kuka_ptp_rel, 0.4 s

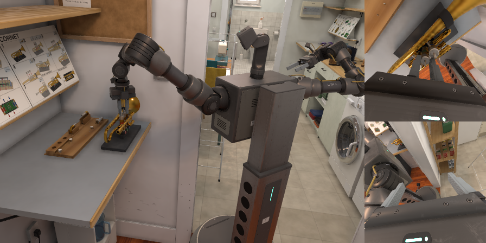R joints 88 124 -42 125 -61 77 -92, 196 -428 301, 32 81 -49, 87 -46 -18, 110. L joints 5 129 -11 117 -66 33 -65, 322 560 150, 0 -1 -100, -6 -100 1, 22. Torso joints 714. Base. Camera -888 944 699, 78 -46 -43, -49 -87 5

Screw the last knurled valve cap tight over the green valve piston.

R: PTP_REL {A1 -0.03, A2 0.02, A3 -0.02, A4 -0.03, A5 -0.02, A6 0.01, A7 -0.07}
L: PTP_REL {A1 -0.59, A2 1.81, A3 -1.56, A4 0.32, A5 2.83, A6 0.49, A7 -32.87}
L: GRIP(0.5)
